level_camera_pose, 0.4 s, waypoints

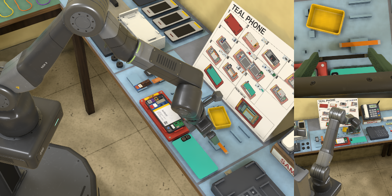R 196 1037 752, 37 90 22, 51 0 -86, 103. Base. Camera 1087, 0 76 65, 100 0 0
R549759438537590522551500414103 B500500500

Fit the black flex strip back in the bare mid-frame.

R534758453536591522551500414101
